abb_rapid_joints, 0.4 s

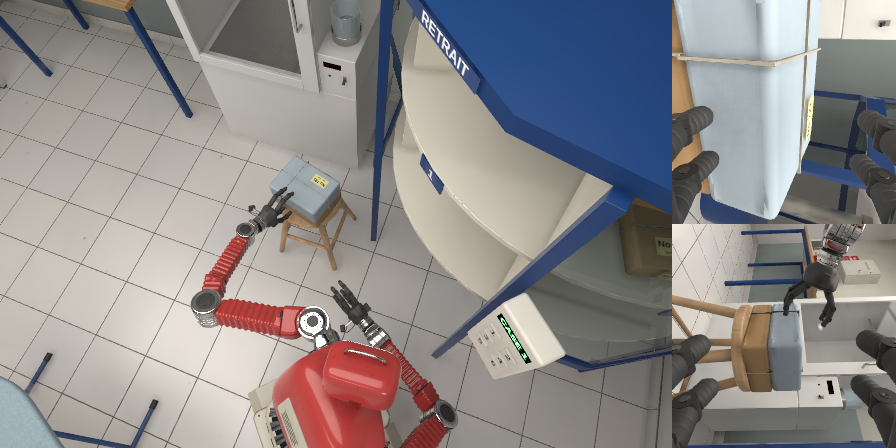R joints 76 -6 -99 96 39 -2 9, 270 376 567, -25 97 -1, 0 1 100, 102, tips 18 -59 146, 18 59 147, -18 59 147, -18 -59 147. L joints -62 29 71 103 -11 18 -89, 231 790 625, 83 44 -34, 30 16 94, 101, tips 18 59 147, 18 -58 147, -18 -58 147, -18 60 147. Torso joints 60. Camera 169 -59 2206, 12 39 -91, 91 -41 -6
T_ROB_R: MoveAbsJ [75.5,-6.2,-98.7,96.4,39.3,-2.5,8.5], vmax, fine, tool0;
T_ROB_R: g_MoveTo 101.8;
T_ROB_R: Set_thumb [18.2,-59.0,146.2];
T_ROB_R: Set_index [18.4,58.7,146.7];
T_ROB_R: Set_middle [-18.4,59.0,146.7];
T_ROB_R: Set_ring [-18.4,-59.0,146.6];
T_ROB_L: MoveAbsJ [-62.1,28.9,71.3,103.5,-11.3,18.1,-89.4], vmax, fine, tool0;
T_ROB_L: g_MoveTo 101.3;
T_ROB_L: Set_thumb [18.4,59.4,146.6];
T_ROB_L: Set_index [18.4,-57.9,146.9];
T_ROB_L: Set_middle [-18.4,-57.7,147.1];
T_ROB_L: Set_ring [-18.4,59.5,146.7];
Set_torso [59.9];

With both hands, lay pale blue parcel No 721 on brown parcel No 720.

T_ROB_R: MoveAbsJ [75.5,-6.2,-98.7,96.3,39.3,-2.5,8.5], vmax, fine, tool0;
T_ROB_R: g_MoveTo 102.0;
T_ROB_R: Set_index [18.4,59.6,146.5];
T_ROB_R: Set_middle [-18.4,59.7,146.5];
T_ROB_R: Set_ring [-18.4,-59.2,146.7];
T_ROB_L: MoveAbsJ [-61.1,18.0,78.0,109.0,-24.0,34.0,-80.2], vmax, fine, tool0;
T_ROB_L: g_MoveTo 102.3;
T_ROB_L: Set_thumb [18.4,59.7,146.0];
T_ROB_L: Set_index [18.4,-58.6,147.0];
T_ROB_L: Set_middle [-18.4,-59.6,147.1];
T_ROB_L: Set_ring [-18.4,59.8,146.4];
